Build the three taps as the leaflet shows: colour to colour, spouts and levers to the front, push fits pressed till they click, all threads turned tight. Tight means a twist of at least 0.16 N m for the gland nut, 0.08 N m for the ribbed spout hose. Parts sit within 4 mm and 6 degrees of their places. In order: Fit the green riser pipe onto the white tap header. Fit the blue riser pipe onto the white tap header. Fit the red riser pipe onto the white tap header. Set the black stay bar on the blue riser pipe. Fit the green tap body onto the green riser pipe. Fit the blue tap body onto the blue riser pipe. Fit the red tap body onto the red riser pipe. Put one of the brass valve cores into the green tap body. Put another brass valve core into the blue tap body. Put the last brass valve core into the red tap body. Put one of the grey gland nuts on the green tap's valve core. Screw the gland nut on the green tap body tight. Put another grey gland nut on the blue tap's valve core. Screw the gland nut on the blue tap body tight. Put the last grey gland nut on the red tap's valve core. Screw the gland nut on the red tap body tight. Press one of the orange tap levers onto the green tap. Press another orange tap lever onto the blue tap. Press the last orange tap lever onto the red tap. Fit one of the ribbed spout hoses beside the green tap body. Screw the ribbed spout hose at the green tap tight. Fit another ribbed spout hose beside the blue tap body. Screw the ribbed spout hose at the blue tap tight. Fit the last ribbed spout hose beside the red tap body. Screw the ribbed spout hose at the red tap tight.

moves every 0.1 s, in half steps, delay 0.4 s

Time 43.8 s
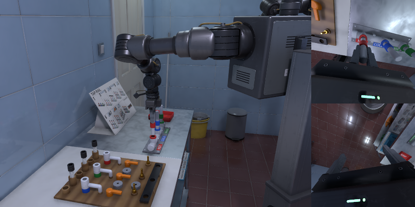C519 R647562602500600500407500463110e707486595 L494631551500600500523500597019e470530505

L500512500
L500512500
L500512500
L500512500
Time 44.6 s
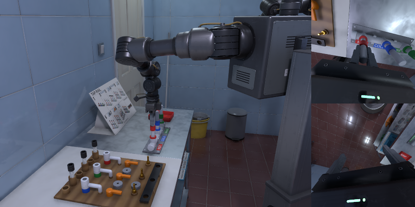C519 R647562602500600500407500463110e707486595 L494636551500600500524500597019e471533505

L500512498
L500512498
L500514498
L500518500
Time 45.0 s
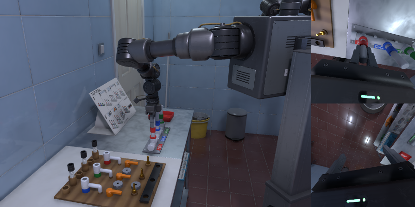C519 R647562602500600500407500463110e707486595 L494638551500600500523500597019e471535506

L500524500
L498528500
L498532500
L497504503
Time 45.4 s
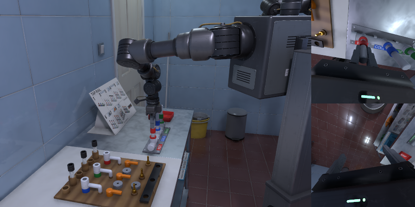C519 R647562601500600500407500463110e707486595 L494639551500600500523500597019e472536506

L498504502
hold
hold
hold
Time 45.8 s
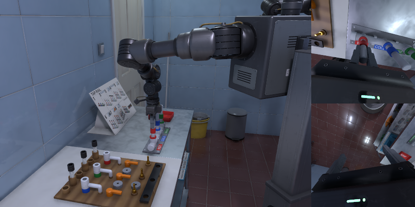C519 R648562601500600500407500463110e707486595 L494639551500600500523500597019e472536506

hold
L500504500
hold
L500502500
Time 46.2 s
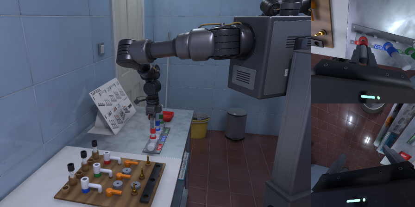C519 R647562601500600500407500463110e707486595 L494639551500600500523500597019e472536506

L500500500
L500498500
hold
L500496500
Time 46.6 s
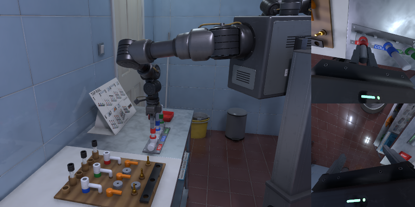C519 R647562602500600500407500463110e707486595 L494639551500600500523500597019e472536506

hold
hold
L500500500
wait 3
L500500500500500500533
hold
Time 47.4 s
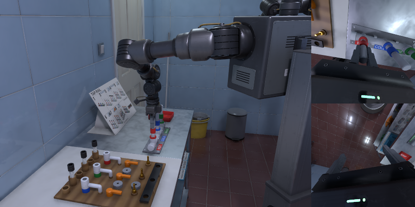C519 R647562602500600500407500463110e707486595 L494639551500600500523500597019e471536506

hold
hold
hold
hold
L500494498
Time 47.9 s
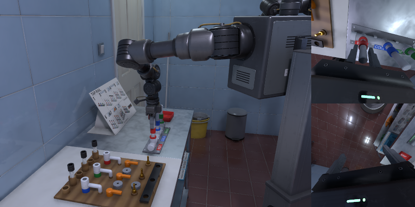C519 R647562602500600500407500463110e707486595 L494639551500600500523500597038e471536506

L500480498
L500462500
L500444500
L499430494500496500500
L500424482500490500500
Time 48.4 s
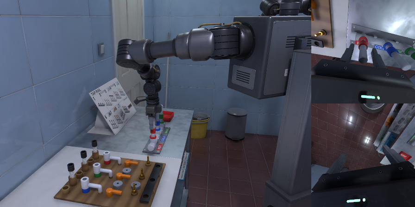C519 R647562602500600500407500463110e707486595 L494639551500600500523500597052e471536506

L500428463500480500500
L500444443500468500500
L499468420500456500500
L500494396498444500500e474496414
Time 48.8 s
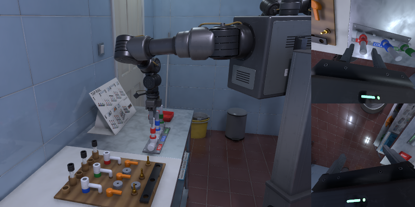C519 R647562602500600500407500463110e707486595 L494629551500600500523500597052e470530503

L499518381498436500500e477508407
L499536373498430500500e481516400
L499550371500428500500
L500558375500430500500
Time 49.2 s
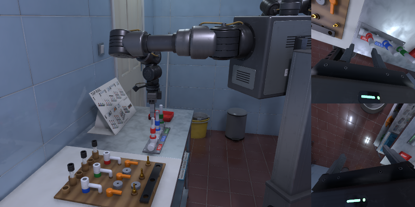C519 R647562602500600500407500463110e707486595 L494618540500600501503499600052e465525493

L500568375500432500500
L499574383500434500500
L500578385500436498500
L500580387500438498500
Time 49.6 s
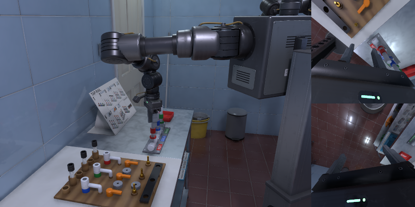C519 R647562602500600500407500463110e707486595 L494622520500600500464500593052e461528474

L499578391500442500500
L498568405500450500500
L500556424500458500500
L500542445500468500500
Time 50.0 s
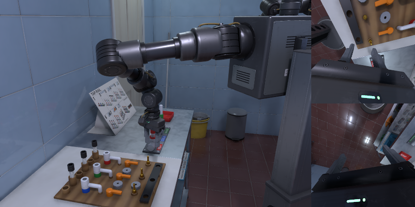C519 R647562602500600500407500463110e707486595 L494638494500600500423500563052e462533454

L499528465500478500500
L500514482
hold
hold
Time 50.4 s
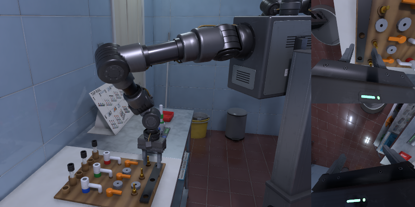C519 R647562601500600500407500463110e707486595 L494652474500600500405500533052e464535444

hold
hold
hold
L502508500
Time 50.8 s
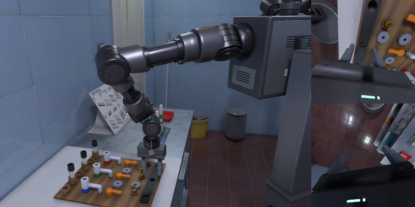C519 R647562602500600500407500463110e707486595 L494655470500600500403500523052e465536442

L502516502
L502526502
L502532502
L502538500
L502536500
L500530500502500500500
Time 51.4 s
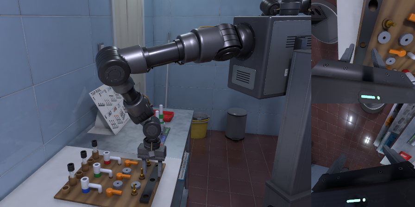C519 R647562602500600500407500463110e707486595 L494657470500600500403500523052e465537443

L500522500
L500512498
hold
hold
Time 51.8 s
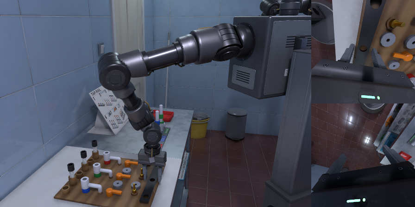C519 R647562602500600500407500463110e707486595 L495665470500600500403500523052e465542448

hold
L500500500500500500460
L500500500500500500460
L500500500500500500460
L500500500500500500460
L500500500500500500464
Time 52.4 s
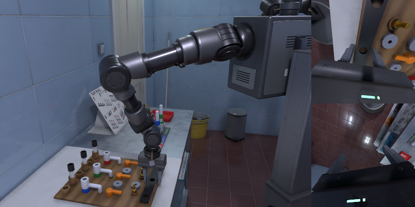C519 R647562602500600500407500463110e707486595 L495667470500600501403500523052e465544449

hold
L502492502
L502482502
L504466511
L507454522
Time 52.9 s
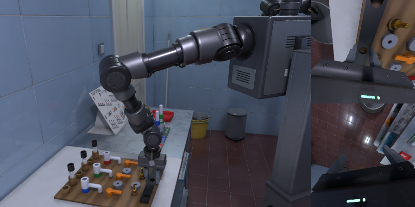C519 R647562602500600500407500463110e707486595 L495667470500600501403500523035e465544449

L513440542
L520428560
L525422575
L531420591
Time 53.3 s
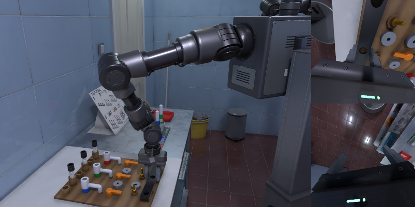C519 R647562602500600500407500463110e707486595 L495663471500600500403500523035e465542447

L535422602e489496590
L534422606e493494609
L532424605e497484618
L532426605
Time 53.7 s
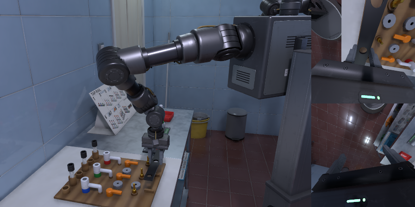C519 R647562601500600500407500463110e707486595 L499649483500600501403499523035e464538449

L532428609
L527432610
L520440615e522450613
L513448619e528444606
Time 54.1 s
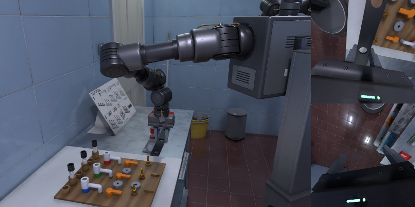C519 R647562602500600500407500463110e707486595 L505635501500600501403500523035e462536467

L504458622e531456593
L495470626e531472576
L485484626e533486573
L475496624e534492571
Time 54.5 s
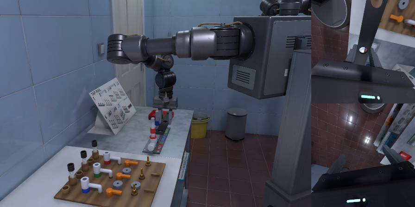C519 R647562602500600500407500463110e707486595 L510621525500600500403499523035e465530490

L470510618e537504567
L468524608e538516561
L469532594e538518553
L474534574
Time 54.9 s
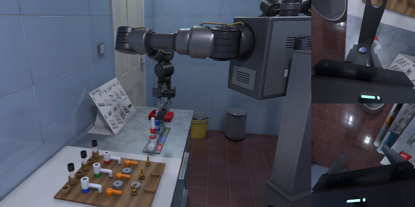C519 R647562602500600500407500463110e707486595 L509616550500600500403500523035e471523507

L481532551
L487526532
L490520516
hold
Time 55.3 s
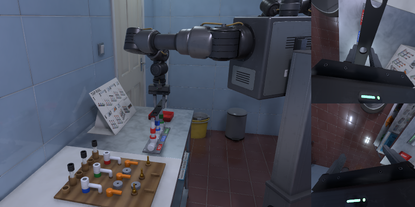C519 R647562602500600500407500463110e707486595 L503619569500600500403500523035e479524520

hold
hold
hold
hold
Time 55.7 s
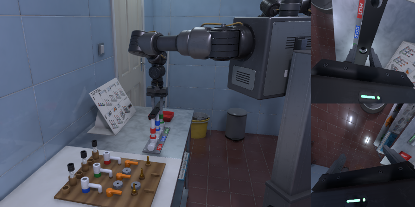C519 R647562602500600500407500463110e707486595 L500624577500600500403500523035e483528525

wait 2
L500502500500498500500
L502506500
L502510500
L500512498
L500512498
L500512498
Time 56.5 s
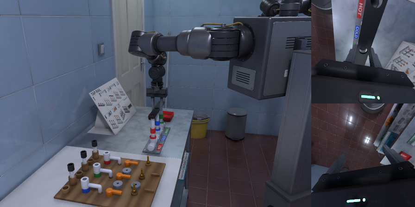C519 R647562602500600500407500463110e707486595 L500625577500600500403500523035e483528525

L500512500
L500512500
L500512500
L500512500
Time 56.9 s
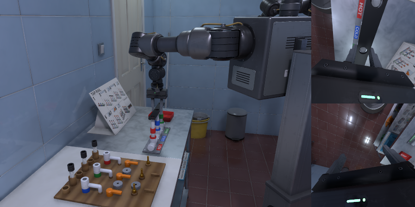C519 R647562602500600500407500463110e707486595 L500627577500600500403500522035e483530525

L500512500
L502512498
L502512498
L500512500
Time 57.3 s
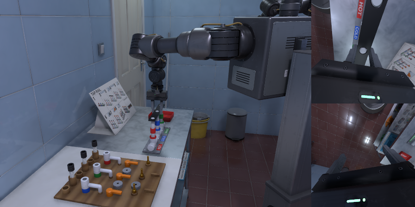C519 R647562602500600500407500463110e707486595 L500630577500600500403500523035e484531526

L500512500
L500512500
L500512500
L498512500
